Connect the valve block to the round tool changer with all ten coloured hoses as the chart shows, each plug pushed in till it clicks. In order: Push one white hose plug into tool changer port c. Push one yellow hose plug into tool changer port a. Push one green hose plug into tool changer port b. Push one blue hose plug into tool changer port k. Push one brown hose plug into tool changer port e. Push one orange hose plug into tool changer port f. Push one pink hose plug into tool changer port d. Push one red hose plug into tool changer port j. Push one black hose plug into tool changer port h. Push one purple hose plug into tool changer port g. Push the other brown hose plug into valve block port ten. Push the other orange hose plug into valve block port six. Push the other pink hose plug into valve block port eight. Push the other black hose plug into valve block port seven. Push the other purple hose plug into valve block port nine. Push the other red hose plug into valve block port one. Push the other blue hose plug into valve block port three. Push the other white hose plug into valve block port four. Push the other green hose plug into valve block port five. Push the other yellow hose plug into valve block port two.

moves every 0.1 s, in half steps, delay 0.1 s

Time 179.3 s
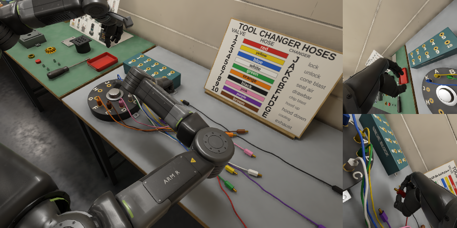C547 R494645403536593501527488595004t518533607i518558607m506545563r490543556l478542551e523608321 L450601432468594512464500407026t515474624i524433626m507433626r490460566l478461559e381569395

R482478492500486461500 L590498429e591492470
R480478493500486461500 L592500429
R482478492498486462500 L590498428
R482480492498484462500 L583506422
R482480492498484462500 L574510416
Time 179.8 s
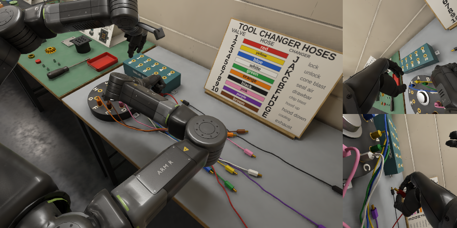C547 R491640402564577506510483598004t518533607i518558607m506545563r490543556l478542551e519603325 L472601415468594512464500407026t515474624i524433626m507433626r490460566l478461559e403568386

R484480491498486462500 L557516421e561504463
R482480492498486462500 L541516430e544502470
R482480492500486461500 L525514449
R482480492500484461500 L515510466
R484480491498484462500 L504504483
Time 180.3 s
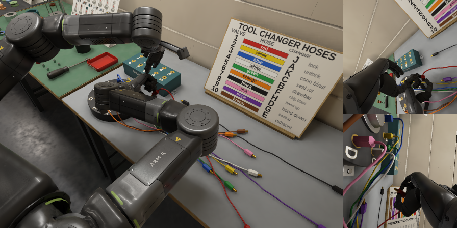C547 R487634400585550517490484598004t518533607i518558607m506545563r490543556l478542551e515598329 L485605398468594513464500407026t515474624i524433626m507433626r490460566l478461559e413569379

R484480493498486462500e484472513 L500500494
R484482491498486462500e487470510
R486482491498486462500e488472507
R486480491499484464500e489474504
R486482491499486464500
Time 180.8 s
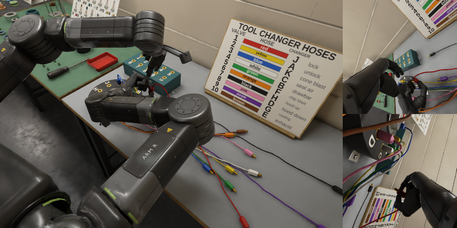C547 R485629399593524526475491596004t518533607i518558607m506545563r490543556l478542551e512591331 L485606398468594512464500407026t515474624i524433626m507433626r490460566l478461559e413569379

R488482492499488466500
R489484494499490470500
R492488497500492478500
R494492496499494487500
hold
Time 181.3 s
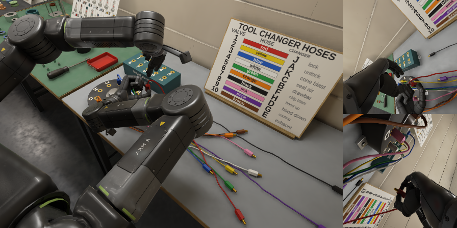C547 R483625398593501535465499594004t518533607i518558607m506545563r490543556l478542551e509587332 L485606398468594512464500407026t515474624i524433626m507433626r490460566l478461559e413569379

hold
hold
Rt500509494i501493497
hold
R497498499
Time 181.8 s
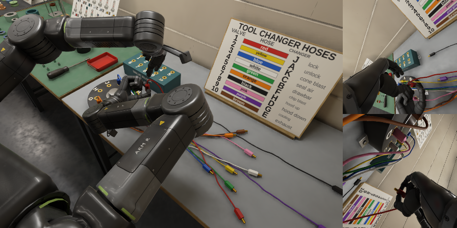C547 R483625398593501536464500593004t518533606i518559607m506545563r490543556l478542551e510587332 L485606398468594512464500407026t515474624i524433626m507433626r490460566l478461559e413569379

hold
hold
hold
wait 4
L495506498
L491516495
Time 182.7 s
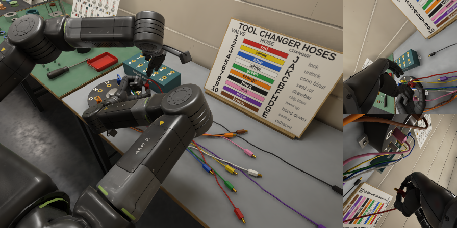C547 R482625398593501536464500593004t518533606i518559607m506545563r490543556l478542551e509587332 L485606398468594512464500407026t515474624i524433626m507433626r490460566l478461559e413570379

L487532494
L484540493
L485540495
R497498499501500497500 L486532497
L487528501
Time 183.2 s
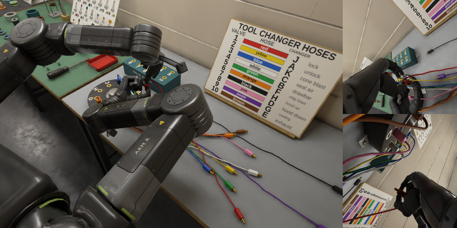C547 R482625398593500536464500593004t518533606i518559607m506545563r490543556l478542551e509587332 L482615397468594512464500407026t515474624i524433626m507433626r490460566l478461559e411574383

L487528501
L490524502e491510510
L492516501e492504507
L494508500e495500504
R499496498
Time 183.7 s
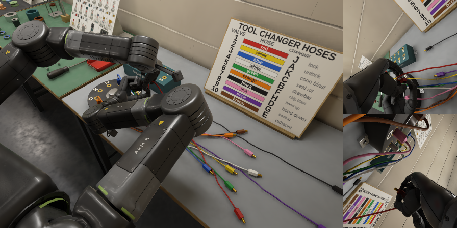C547 R482625398593500536464500593004t518533606i518559607m506545563r490543556l478542551e509587332 L480620397468594512464500407026t515474624i524433626m507433626r490460566l478461559e409576385

hold
Lt500497500i500504500m500504500
Lt500495500i500507500m500506500
Lt500495500m500506500
Lt500495500i500507500m500506500
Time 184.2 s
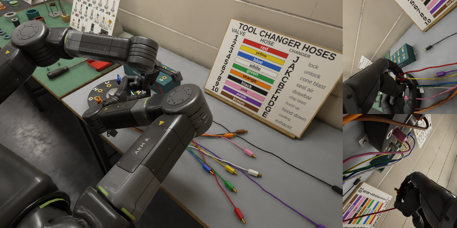C547 R482624398593500536464500593004t518533606i518559607m506545563r490543556l478542551e509587332 L480620397468594512464500407018t515471624i524438626m507437626r490460566l478461559e409576385

Lt499500500i500507500m500506500
Lt500501500i500507500m500506500
Lm500506499
Lt500498500i500503499m500502499
Lt501490498i499505498m499503498r500500499
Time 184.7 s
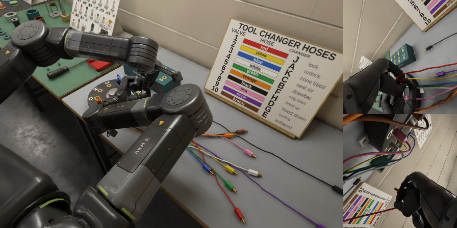C547 R482625398593500536464500593004t518533606i518559607m506545563r490543556l478542551e509587332 L480620397468594512464500407011t515471625i524445627m507445626r490460566l478461559e409576385

Lt501483495i498508497m499505497r500500497l501500498
Lt502480493i498510496m499508496
Lr500500497l501499497
Li497512496m500509496r500500497
Lt501483495r500500497l500500498
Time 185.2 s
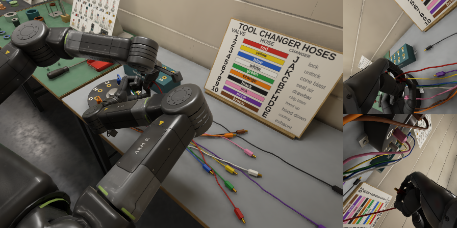C547 R482624398593500536464500593004t518534606i518559607m506545563r490543556l478542551e509587332 L480621397468594512464500407008t515468624i525445626m506445625r490460563l479460556e409576385

Lr500500497l500500498
hold
Rt500504498i501496499 Lt501482494r500499497l500499498
Rt500500501i500499500
Rt500499500i500501500 Ll500499498
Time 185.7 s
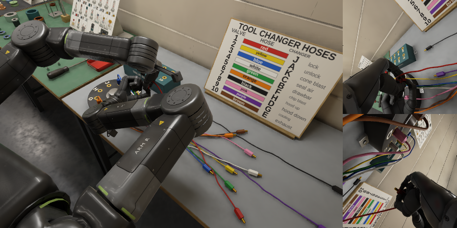C547 R482625398593500536464500593005t518533607i518560608m506545563r490543556l478542551e509587332 L480620397468594512464500407008t515468624i524446626m507445626r491459558l479459553e409576385

Rt500498500i500501500 Lr499499498l500499498
Rt500497500i500502499
Rt500497501i500502500
Rt499492501i499509500m500499504r500498503l500499502 Lr500498499
Rt499491500i499510501m500498507r500499503l501497503
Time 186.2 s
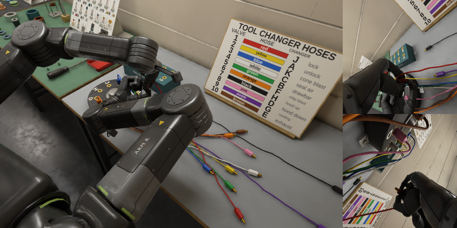C547 R482625398593500536464500593014t518526607i518566607m506544565r490542557l478541552e509587332 L480621397468594512464500407008t515468624i524446626m507445626r490458556l478458551e409576385

Ri499508500m500499509r500498506l501498505
Rt499497499i499504500m500500506l500499503
Rm500501506l500500502
Rr500500502l500500502
Rm500500504r500500502
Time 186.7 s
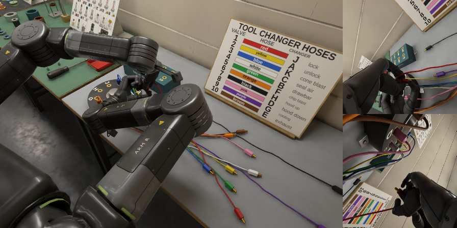C547 R482624398593500536464500593022t517521606i517572608m506544574r490541563l478539557e509587332 L480620397468594512464500407008t515468624i524446626m507445626r490457556l478458551e409576385

Rr500500502
Rm500500502r500500502l501500502
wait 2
Rr500499501
R495498498 L497492499
R484500493m499501500 L497482499
R469502487 L497470499
R451504481m500500499e466506522 L497460503499502498500
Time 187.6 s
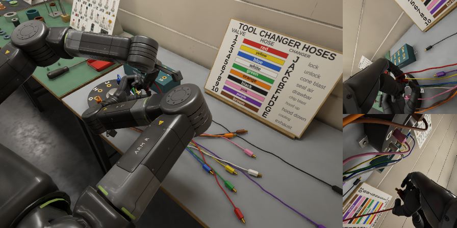C547 R480625397593500536464500593022t517521606i517572608m506544576r490540566l479539559e508588333 L480618397468594512464500407008t515468624i524446626m507445626r490457556l478458551e409575385

R449502480500502506500 L495462519499508498500
R458498480501506514500m501499499 L489472543499514498500
R477496486503512525500 L485488571500524500500
R494492491506516530500 L484494595499532498500t503482494i498510496
R506490493505518535500t500503500i500498500 L482498611499538498500
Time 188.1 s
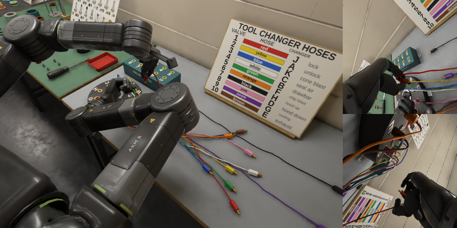C547 R472625393595513530471493595022t517521606i517572608m507543574r490540566l479539559e503591337 L478613410470594516450499413008t515468624i524446626m507445626r490457556l478458551e401574389

R510488492505520535500i500497499m500500499r500500499e511512496 L479498614499540498500
R510488492506518536500t500502500i500498500m499500500r500501500e507496495 L473500605501540497500
R510488492506518536500i500499500e509486494 L464502594501542497500
R510486492506518536500t501504499i501496499m500500498r500500498l500500499e510480492 L453504577501542497500e426520530
R510488492506520536500t500501500i500500501m501500500r500499500l500500501e512486491 L444508559499542498500e418522526
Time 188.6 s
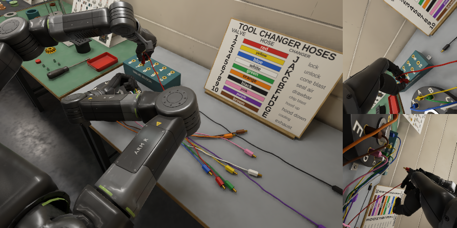C547 R475624391590540516490483598017t517525606i517569607m506543574r490541566l479539559e506591335 L471614436478594525424500435008t515468624i525447626m507445626r490457556l478458551e386579397

R510486492506520536500t500502499i500496499m500500499r500500499l500500499e513490490 L434512535499542496500e406524523
R512490491506518536500t500500501i500500501m500500501r500500501l500500501e517502489 L424516515499542496500
R515490494506518536500t500501500i500497499l500500499e520494486 L411518499499542498500
R521492498506518536500t500500501i500501501l500500501e522478480 L405520484499540498500
R527492504506518536500e523464476 L398522472499540498500
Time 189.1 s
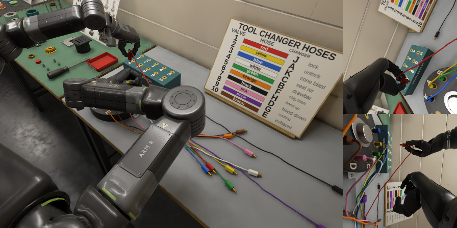C547 R477623390577563507510478597014t517526606i517567607m506543574r490540566l479539559e510588332 L455617440489595529407501462008t515468624i525447626m507445626r490457556l478458551e360586401

R534498510506518536500e527466472 L396526466497540499500
R545502521506518536500e529480471 L408532470497536499500
R555508530506518536500e536504471 L429548474498528501500
R566510536506518536500 L458560482498518501500
R573514542506518536500 L480572488
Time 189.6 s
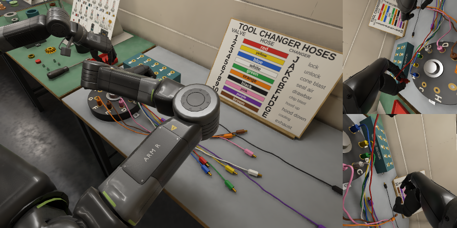C547 R487625396552585499533481592015t517526607i517568608m506543574r490540566l479539560e518585325 L433628434499595531400502492008t515468624i525446626m507445626r490457556l478458551e336594397

R574514546506518536500 L495564493498504501500
R572514546506518536500 L498548494
R572518545508518536500 L498526494
R573524542508518536500
R570542541508518536500
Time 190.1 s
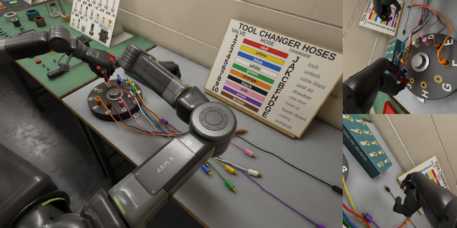C547 R503630406526597497551489585015t517526607i517568608m506543574r490540566l479539560e523594321 L432639433499595530400502494008t515468624i525447626m507445626r490457556l478458551e334599397

R568562540507518534500 Lt504481494
R555580534506516530500
R540584525504512522500
R522570513503506514500
R508548503
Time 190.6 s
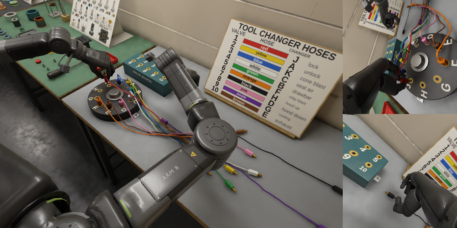C547 R515647415501600499563500578015t517526607i517568608m506543574r490540566l479539560e524605320 L432639433499595530400501493008t516468624i525446626m507445626r490457556l478458551e334599397

R501524497
R499510498
hold
hold
Lt503481494i496511496
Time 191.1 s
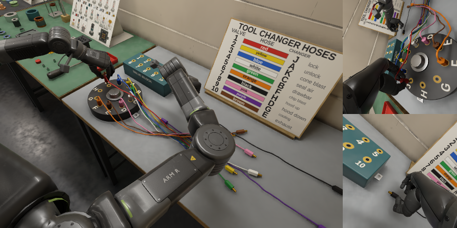C547 R516652415500600500563500578015t517526607i517568608m506543574r490540566l479539560e524608320 L432639433499595530400501493008t516468624i525446626m507445626r490457556l478458551e334599397

L501498497
hold
R500498496
L503498497
R503498497
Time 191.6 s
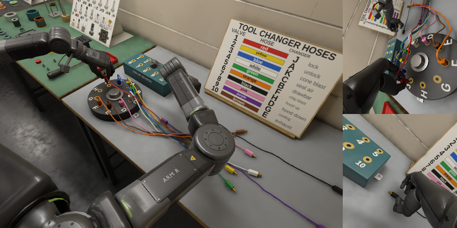C547 R516652415500600500563500578015t517526607i517568608m506543574r490540566l479539560e524608320 L432639433499595530400501493008t516468624i524446626m507445626r490457556l478458551e334599397

hold
hold
hold
L501502497499500498500
L502506499499500496500
L502510499499500496500
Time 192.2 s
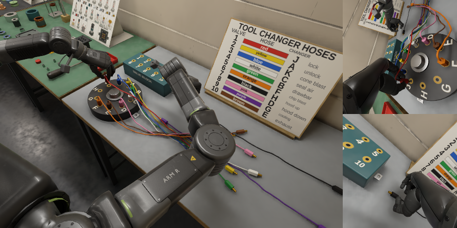C547 R516652415500600500563500578015t517526607i517568608m506543574r490540566l479539560e524608320 L433640433500595530400502493008t516468625i524446626m507445626r490457556l478458551e334600397

L503508501
L503508501
L503508501
L499508498
L499508496
